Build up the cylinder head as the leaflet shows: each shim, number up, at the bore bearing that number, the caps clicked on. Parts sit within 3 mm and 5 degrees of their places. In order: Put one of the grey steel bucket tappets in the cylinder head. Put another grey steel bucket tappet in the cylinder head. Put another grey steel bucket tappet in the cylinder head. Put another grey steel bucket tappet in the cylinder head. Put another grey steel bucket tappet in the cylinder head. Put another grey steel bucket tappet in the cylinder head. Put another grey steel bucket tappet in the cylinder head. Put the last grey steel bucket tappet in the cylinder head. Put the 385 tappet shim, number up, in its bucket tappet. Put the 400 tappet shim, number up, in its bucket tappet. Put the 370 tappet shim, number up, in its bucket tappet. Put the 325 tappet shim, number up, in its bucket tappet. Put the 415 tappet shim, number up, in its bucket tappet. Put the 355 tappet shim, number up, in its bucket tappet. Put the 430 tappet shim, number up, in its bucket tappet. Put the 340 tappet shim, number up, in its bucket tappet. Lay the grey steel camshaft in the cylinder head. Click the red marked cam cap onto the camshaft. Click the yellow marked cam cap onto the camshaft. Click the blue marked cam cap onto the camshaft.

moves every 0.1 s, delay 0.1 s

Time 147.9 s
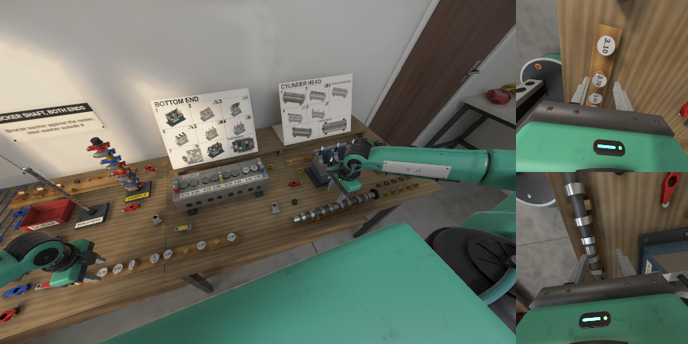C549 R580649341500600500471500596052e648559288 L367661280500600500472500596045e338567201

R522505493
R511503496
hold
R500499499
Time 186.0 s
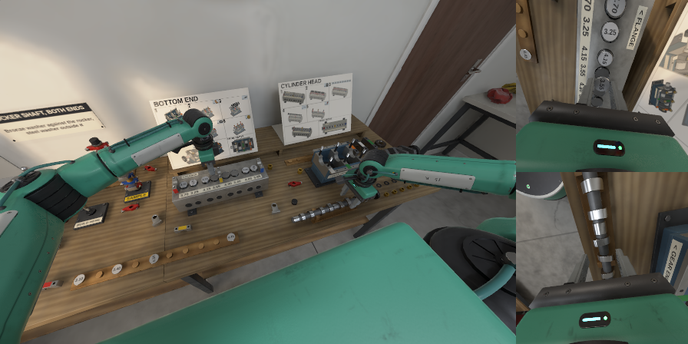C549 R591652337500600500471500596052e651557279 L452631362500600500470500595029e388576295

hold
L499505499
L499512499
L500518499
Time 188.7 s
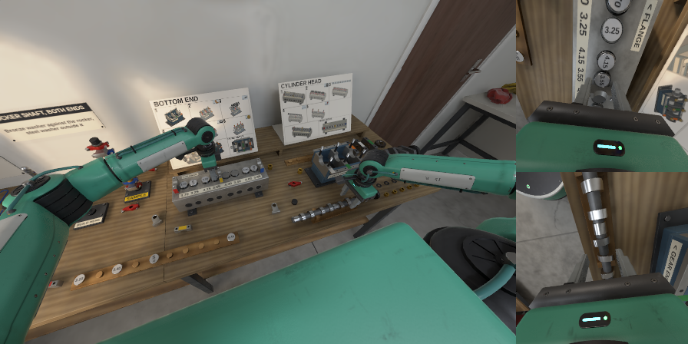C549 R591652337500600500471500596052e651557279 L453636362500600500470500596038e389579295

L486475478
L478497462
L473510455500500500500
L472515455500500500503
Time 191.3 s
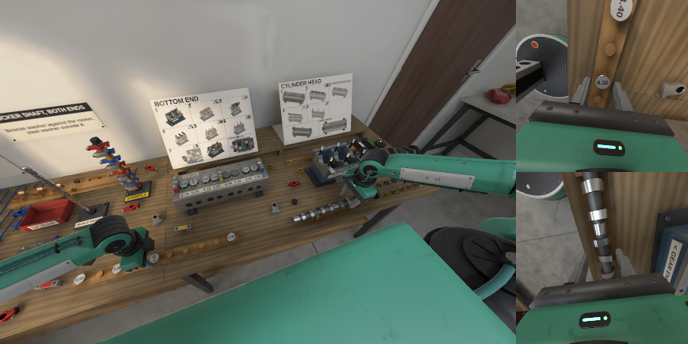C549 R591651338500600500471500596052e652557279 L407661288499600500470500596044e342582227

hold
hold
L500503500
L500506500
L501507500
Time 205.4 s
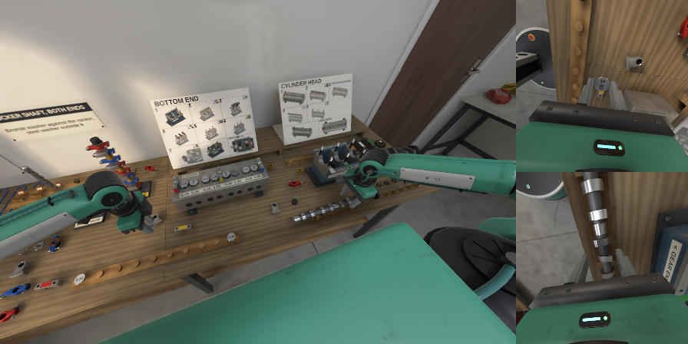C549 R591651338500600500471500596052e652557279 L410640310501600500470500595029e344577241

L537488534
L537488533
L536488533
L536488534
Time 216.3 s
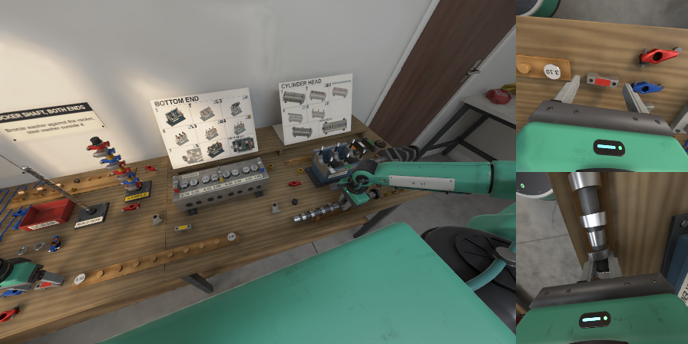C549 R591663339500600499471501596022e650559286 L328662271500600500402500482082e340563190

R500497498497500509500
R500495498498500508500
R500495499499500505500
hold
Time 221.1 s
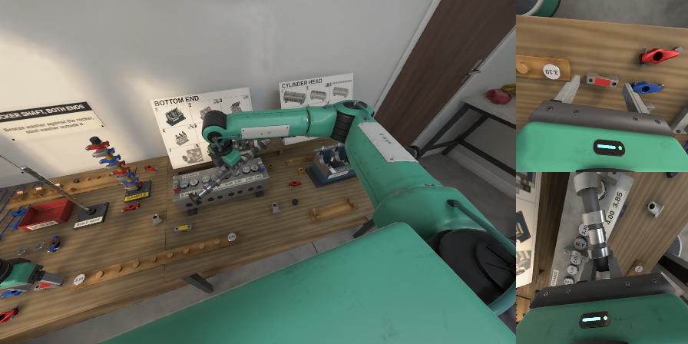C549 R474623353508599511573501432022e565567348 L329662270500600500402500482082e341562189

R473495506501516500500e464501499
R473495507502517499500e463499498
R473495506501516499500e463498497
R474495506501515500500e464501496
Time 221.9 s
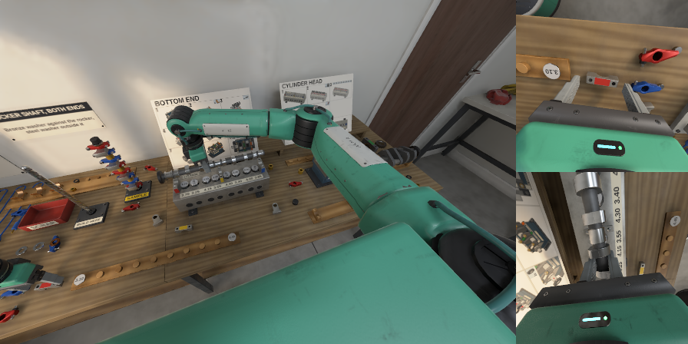C549 R451624360512599505532501405022e539569347 L329662270500600500402500482082e341562189

Re492497499
Re493497499
hold
R502493499501500498500
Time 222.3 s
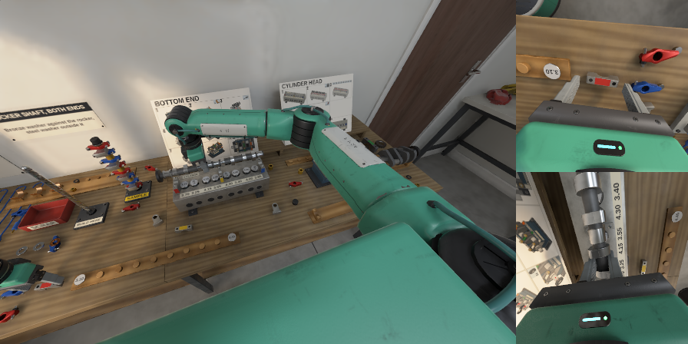C549 R450624360511599505530501405022e537570346 L329662270500600500402500482082e341562189

R501493499501501497500
R502495499
R503500499
R504506500500500499500
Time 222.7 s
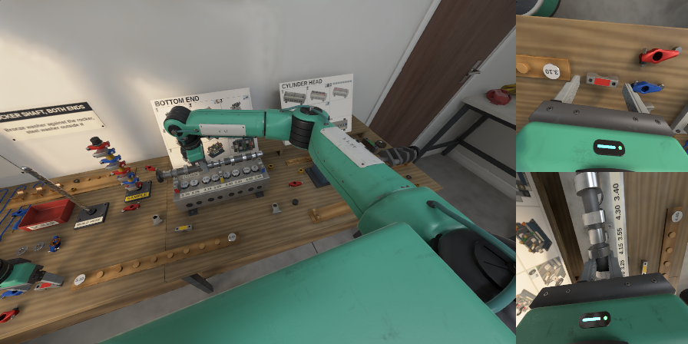C549 R450625360513599505529501404022e536569346 L329662270500600500402500482082e341562189

R504512500500501498500
R504513500
R504509500
R503501500501501499500
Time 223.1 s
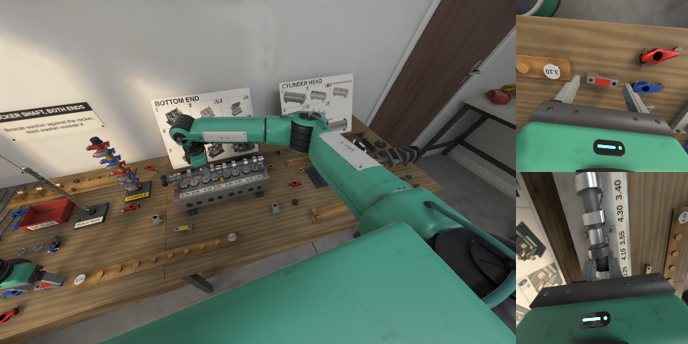C549 R451633361513599504529500404022e537573346 L329662270500600500402500482082e341562189

R503496499
hold
hold
hold
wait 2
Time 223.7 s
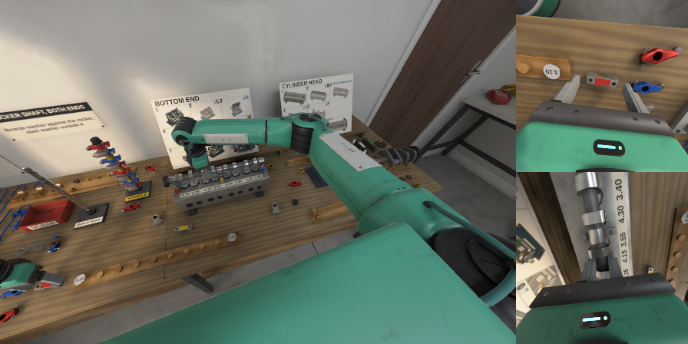C549 R452634361513599504528501404022e537574346 L329662270500600500402500482082e341562189

R503492498
hold
hold
hold
R501496499
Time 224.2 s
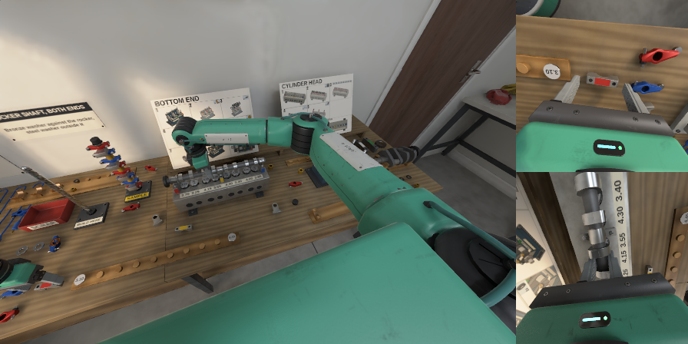C549 R452634361513599504528501404022e538574346 L329662270500600500402500482082e341562189

R501498499
R502499499
R502499499
R502499499
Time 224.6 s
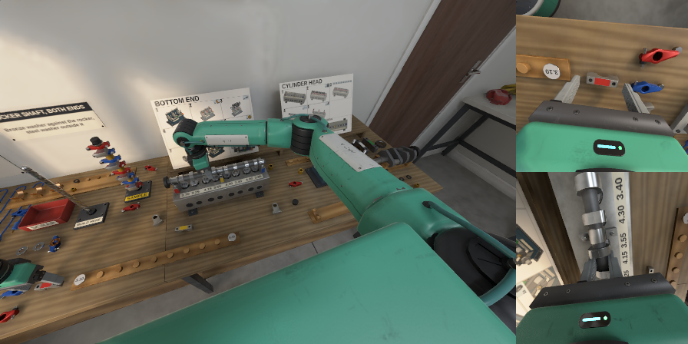C549 R452636361512599504528501404022e538575346 L329662270500600500402500482082e341562189

R501499499
hold
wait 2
R502494499
R502495499
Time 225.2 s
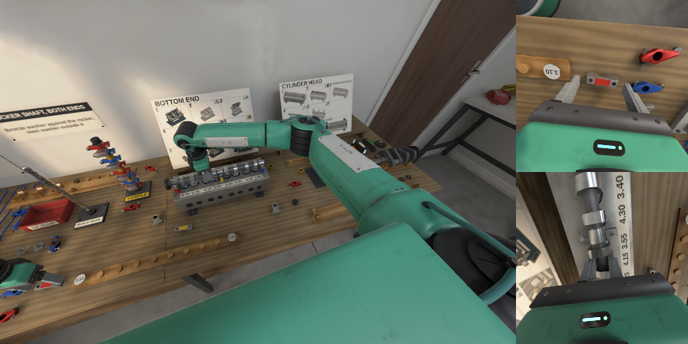C549 R452638361513599505528501404022e537576345 L329662270500600500402500482082e341562189

hold
hold
hold
R501493499
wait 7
R502499499500500500529
hold
R502499498
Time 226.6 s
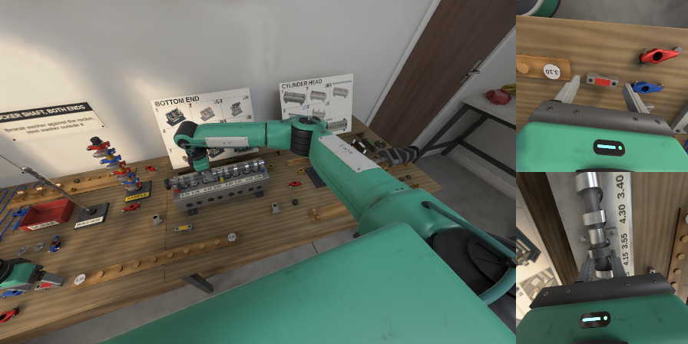C549 R452638361512599505528501404040e537576346 L329662270500600500402500482082e341562189

hold
hold
hold
hold
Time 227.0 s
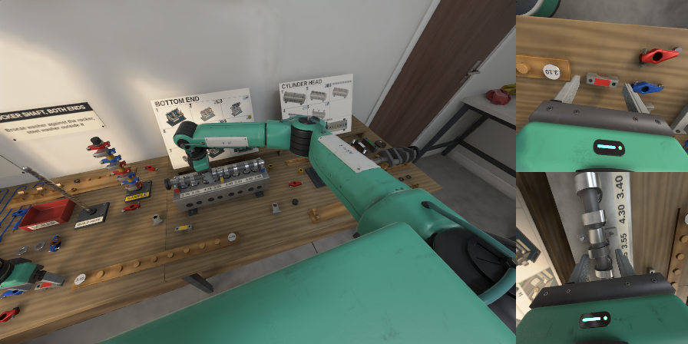C549 R452638361513599504528501404051e537576346 L329662270500600500402500482082e341563190

hold
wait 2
R501500500
hold
hold
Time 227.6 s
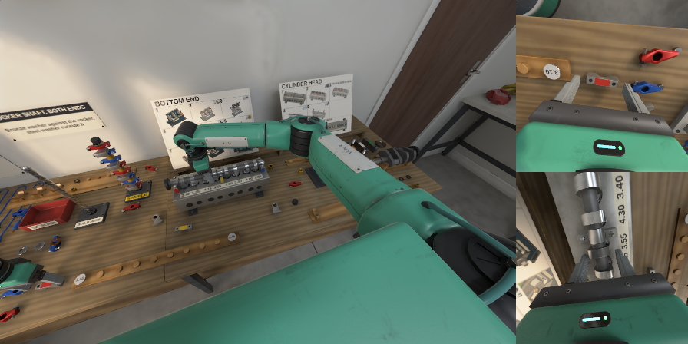C549 R452638361513599504528501404051e537576346 L329662270500600500402500482082e341563190

hold
L501502499
L501506499
L501508499
L501509499501500500500
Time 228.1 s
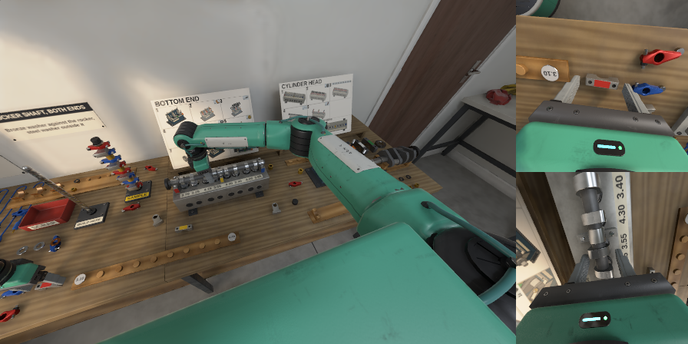C549 R451638361513599504528501404051e537576346 L329664270500600500402500482082e341563190

L502509499
L502507499
hold
hold
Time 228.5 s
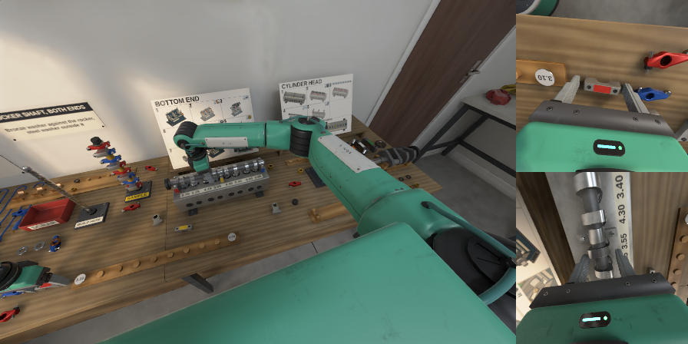C549 R451638361513599504528501404051e537576346 L329668270500600500402500482082e340564191

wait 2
L501499499500499500460
L501499500500499500460
L501499500500500500460
L501499499500500500460
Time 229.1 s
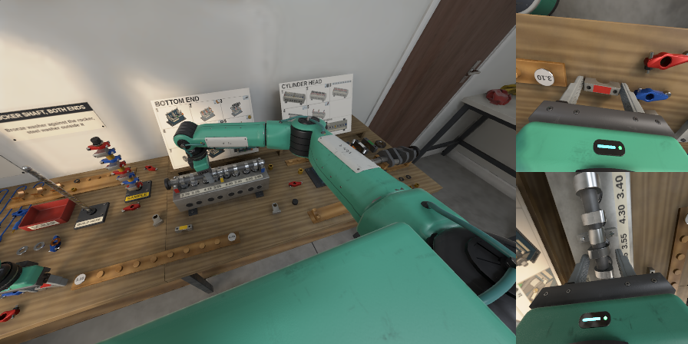C549 R451638361513599504528501404051e537576346 L329668270500600500402500481063e340564191

L501499499500500500490
L501499499500500500490
L501499499500500500490
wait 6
R501492500 L501491500
R502482500 L501481500
R503467499 L504468502
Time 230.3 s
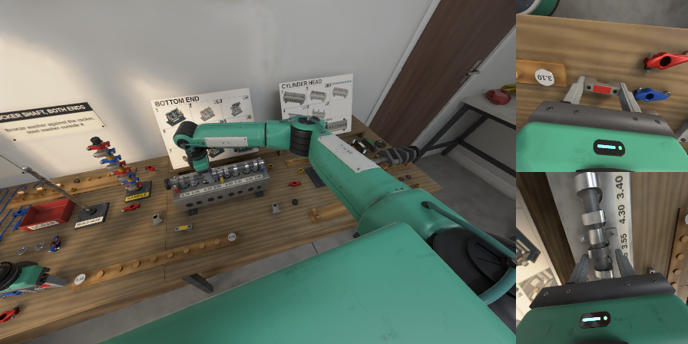C549 R451637361513599504528500404051e537576346 L329667270500600500402500481063e341564191

R506457499500499500503 L508459505500498500500
R513465498499494500500 L517465513500492500500
R519480496499487501500 L525477522500486500500
R524492496499483501500 L530485528500483500500
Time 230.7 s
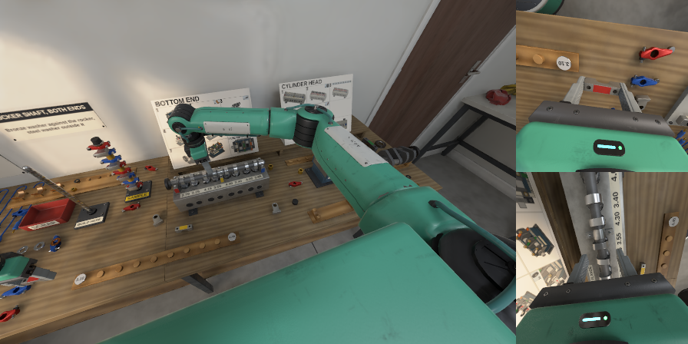C549 R454622361513599505532500405054e540569348 L332653273500600501403500476063e341561188

R527496496498482500504 L533488530500482500500
R528498494498482500500 L533488530500482500500
R527498494499482501500 L533488529500483500500
R528498494499482501500 L533488529500483500500e497509530
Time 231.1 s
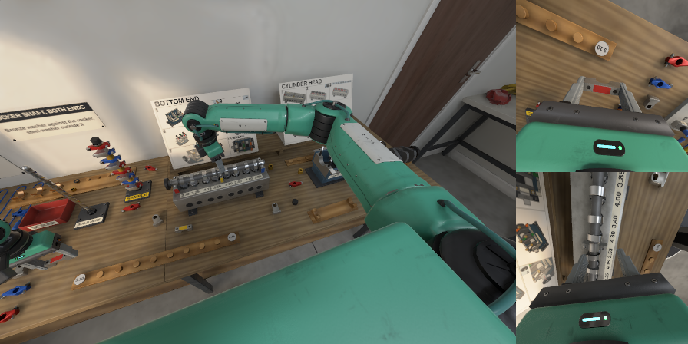C549 R465620359510599506556499417058e552567349 L346647286500600500413500451063e339565197

R528497494498483500505 L533488529500483500500
R528497495498483500500 L533488529500483499500
R527498495498482500503 L533488529500482499500
R527498494498482500500 L533488529500482500500
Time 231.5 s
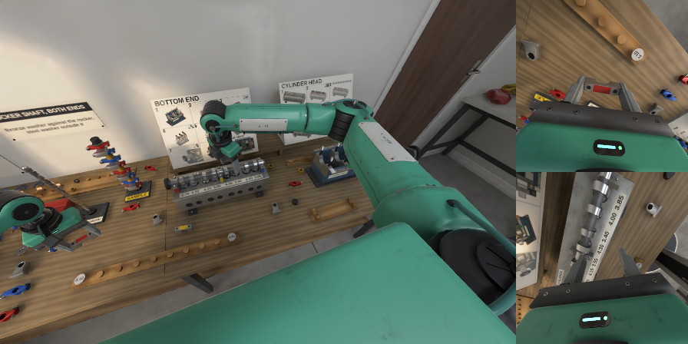C549 R476619356508599506576498436063e565566349 L360642299500600500429500430063e339569210

R528498494499482501500 L533488529500483500500
R528498494499482501500 L533488529500483500500
R528498494498483500505 L533488528500482500500
R528497494498483500500 L533488529500482500500
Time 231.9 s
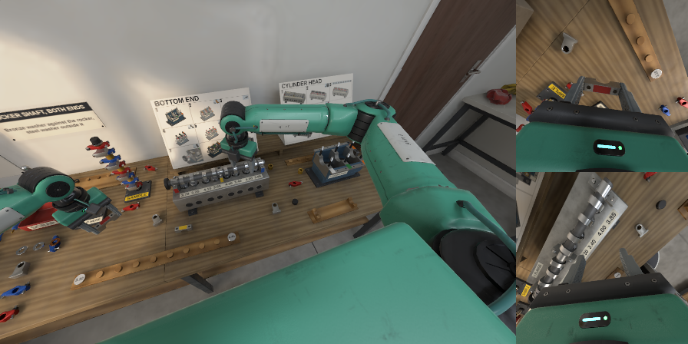C549 R488618354505600506591498459066e578566347 L374637312501600500450500413063e341573226

R528497494499482500500 L532488529500483500500e511504541
R528498494499482501500 L533488529501483501500e513502542
R528498494498482501505 L533488529501482501500
R528498494498482500500 L533488529500482500500
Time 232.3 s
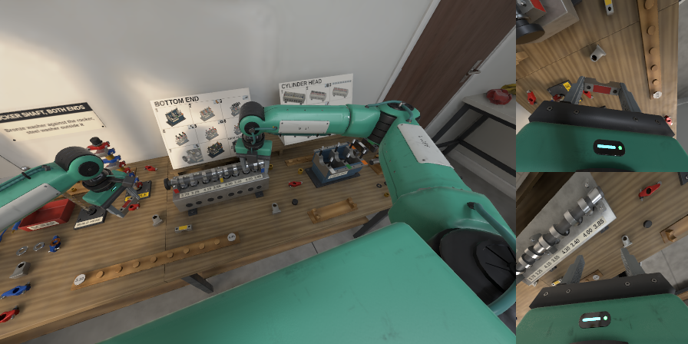C549 R500618351503600505599497486071e591565343 L389633325500600500475500403063e345576243

R527497494499482500500 L533488529500483499500
R527498494499483500500 L532488528501483500500
R527498494498483500505 L532488528501483500500
R527497494498482500500 L531488528500483500500e523498537
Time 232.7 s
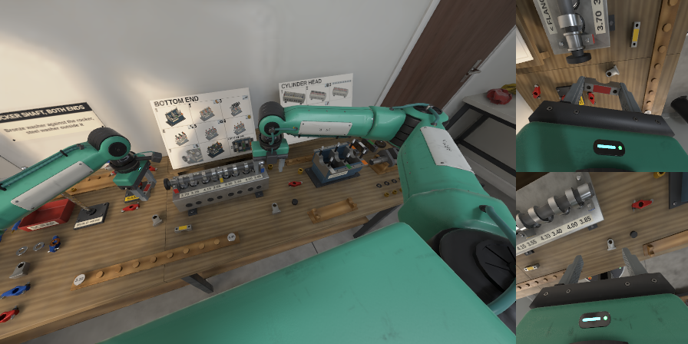C549 R512617348502600503599498513076e603564337 L403628338500600500503500400063e353578260

R527497494498482501500 L529489525500484500500e523496534
R527498494499483501500 L522492519501488500500
R525498494499484500503 L514495511501493500500
R518498494499488500500 L506496504500497500500
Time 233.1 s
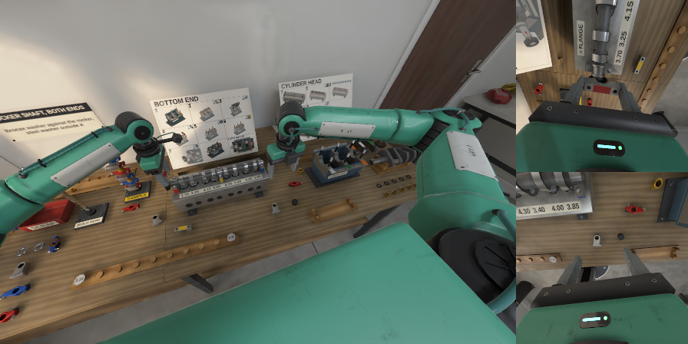C549 R523617346500600501592500540081e615563330 L415624349500600500526500403063e362577273

R511498496499492500500 L500498501500499500500
hold
R501499499
L500499498
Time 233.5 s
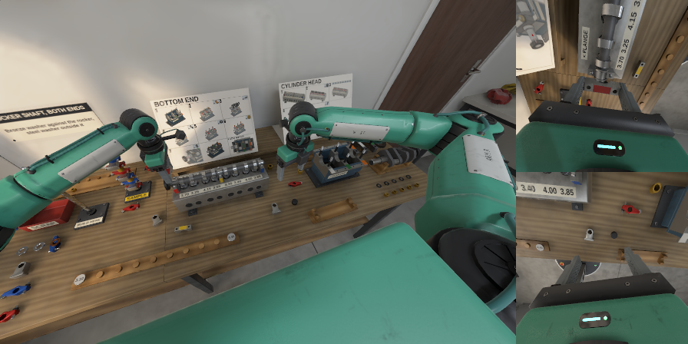C549 R529616345500600500586501552084e620563326 L417624351500600500529500404063e364577275

hold
hold
hold
R498499499 L499499499
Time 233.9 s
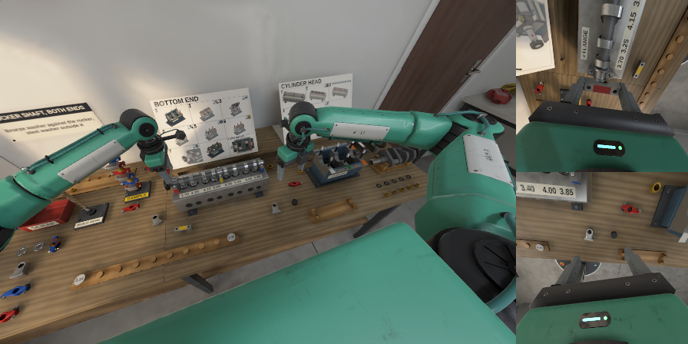C549 R529616345500600499586500552084e620563326 L417624350500600500528500404063e364577275

hold
R498499498 L499499498
hold
hold
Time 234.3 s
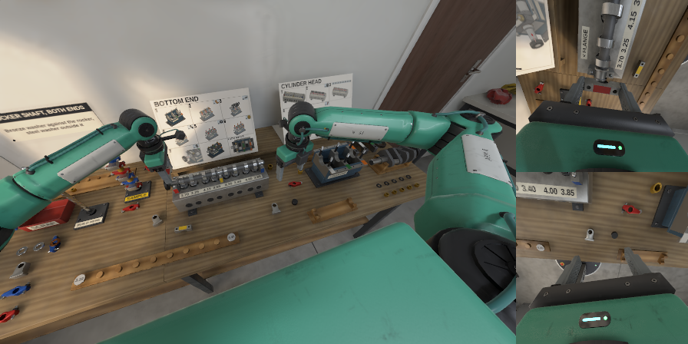C549 R529616345500600499586500551084e620563326 L416624350500600500528500404063e364577275

hold
L500508500500499500500
L499516501
R500499499 L499519501
L499517501500499500500
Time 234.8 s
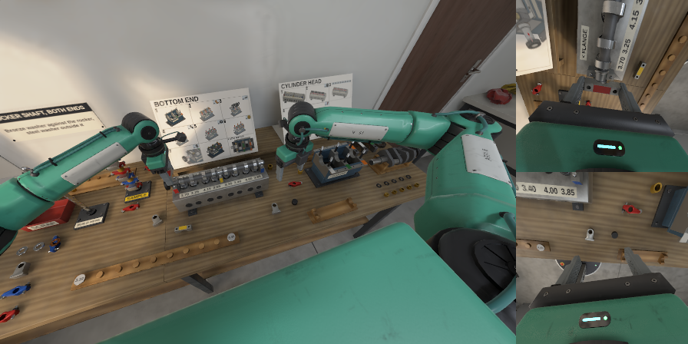C549 R528616345500600500586500551084e620563326 L416627351500600500529500404063e364579274

L500510500
hold
hold
R500499499
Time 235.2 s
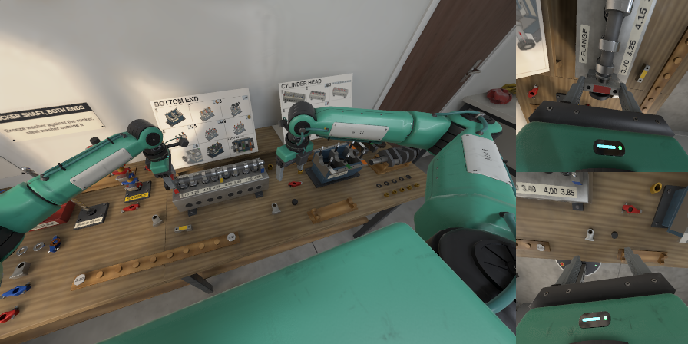C549 R529616345500600499586500551084e620563326 L416632351500600500530500405063e365581274

hold
L500501498
L500504498
L499505498
L499504499
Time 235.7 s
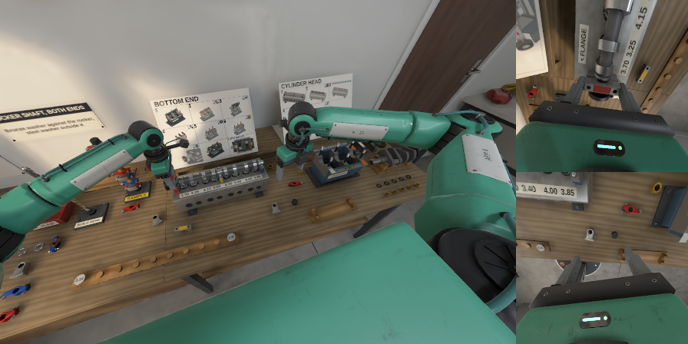C549 R529616345500600499586500551084e620563326 L416634351500600500530500405063e365582274

L500504499
L500505499
L500504499
L500507499
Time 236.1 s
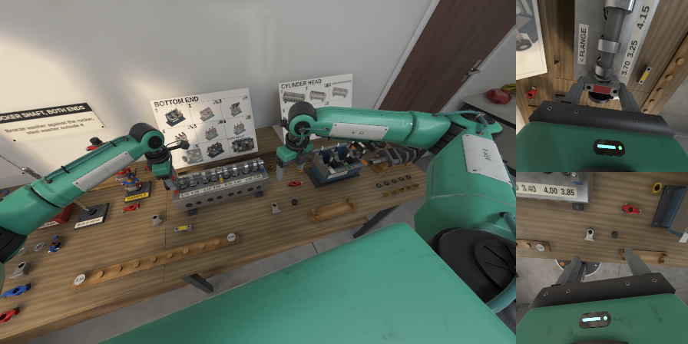C549 R529616345500600500586500551084e620563327 L416635351500600500530500405063e365583274

L500509499
L500511499500500499500
L499513499
L499500500500500500500
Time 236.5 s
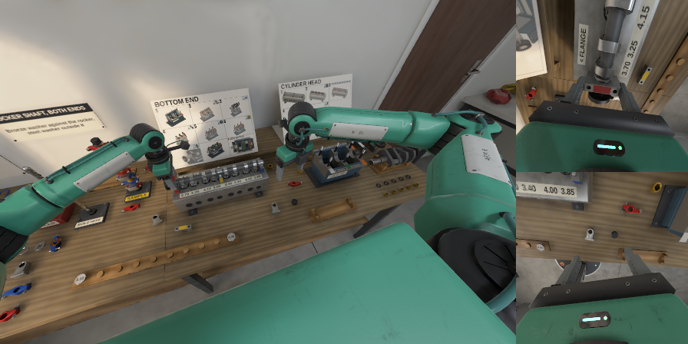C549 R528617345500600500586500551084e619563327 L416636352500600501530500405064e365583275

hold
hold
hold
hold
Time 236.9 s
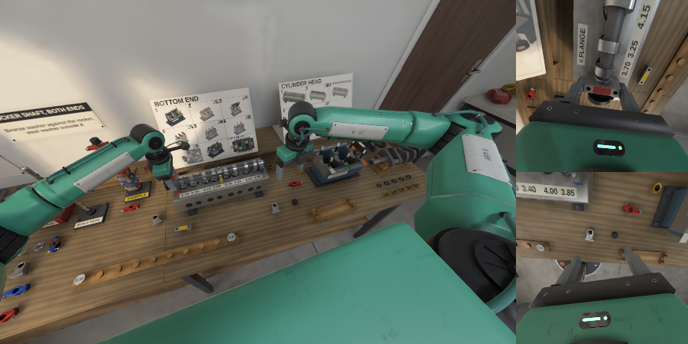C549 R529616345500600499586500551084e620563326 L416636351500600500530500405064e365583274

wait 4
L500499499500500500500
hold
hold
hold
L500499499500500500512
hold
hold
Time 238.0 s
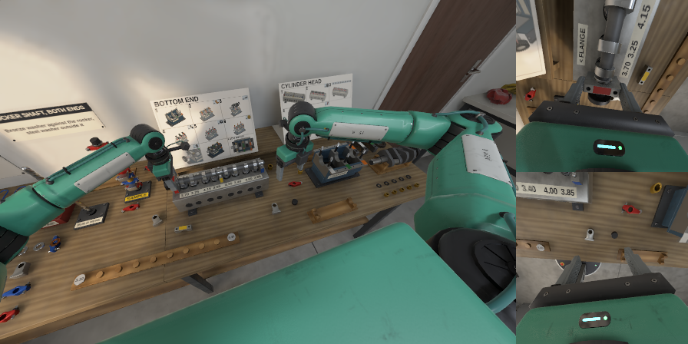C549 R529616345500600499586500551084e620563326 L416636351500600500530500405074e365583274

hold
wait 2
R500499499500497500500 L499489499
R500499499500493500500 L499478499501500500500
R500499499500489500500 L500466498501501500500
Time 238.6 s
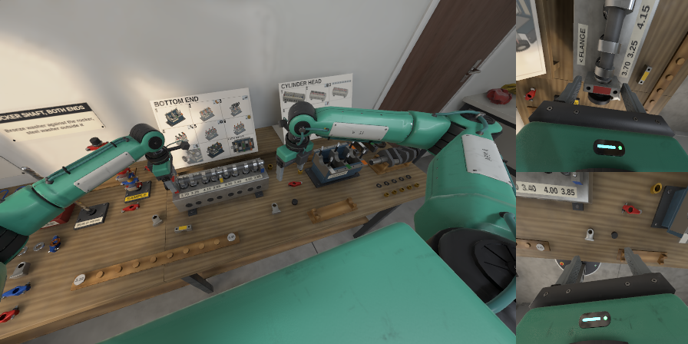C549 R529616345500600499585500553084e620563326 L416635351500600500530500405076e365583274

R499499498500485500500 L501461494500503500500
R499499498500482500500 L503472487500509500500
R500499499501481500500 L505489480500515500500
R500499499501482500500 L505498476500518500500e492497491
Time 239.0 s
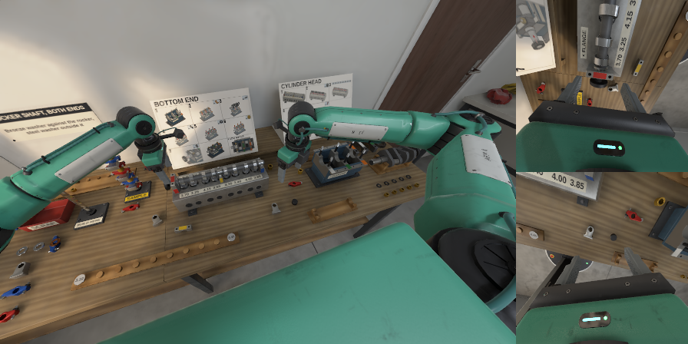C549 R528616345500600499571501570084e620563326 L417621349500600501523501403076e363577274

R500499499500482500500 L505500475500519500503
R500499499500482500500 L506500475500519500500
R500499499500481500500 L506500476499519500500
R500499499500481500500 L506500476499518500500
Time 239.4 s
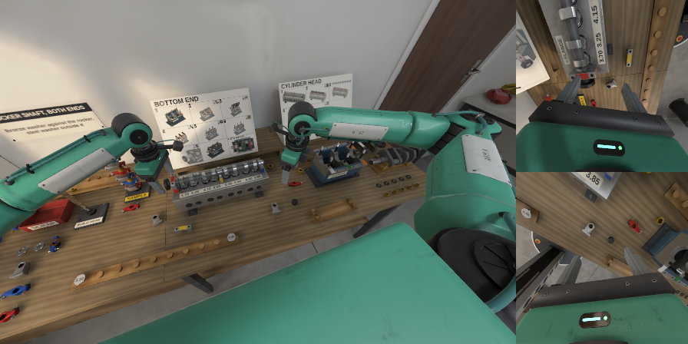C549 R529616345500600500549500587084e620563326 L419621338500600501495501400079e359577269

R500499499500482500500 L506501477500518500500
R499499499500482500500 L505504478500519500500
R499499498500482500500 L504506480500518500500
R500499499500482500500e500496501 L504508483500518500500
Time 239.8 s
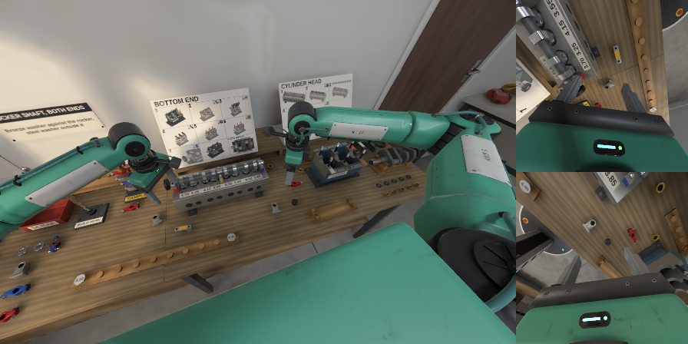C549 R529616345500600499522501598084e620563327 L422621329500600501467501406079e356577264

R500499499500482500500 L504510486499518500503
R500499499501482500500 L503513488499518500500e498502496
R500500499500482501500 L502516489500519500500
R500499499500482500500 L502518491500519500500
